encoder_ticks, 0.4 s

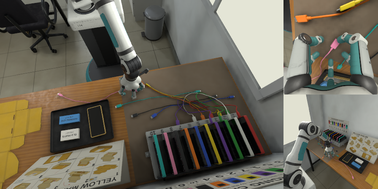R joints -21 40 98 -7 45 56, 578 175 842, -1 -10 -100, 87 -50 4, 71, tips 0 -43 147, 40 -14 145, 25 35 146, -26 36 146, -42 -14 147. Torso joints 654. Base. Camera 937 183 1599, -38 6 -92, 20 98 -2
1812,2503,3162,1970,2559,2680,71,0,-43,147,40,-14,145,25,35,146,-26,36,146,-42,-14,147,654,0,0,2048

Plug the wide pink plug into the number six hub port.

1820,2506,3172,1985,2541,2660,57,0,-35,146,38,-12,147,21,30,146,-21,30,146,-35,-11,146,654,0,0,2048
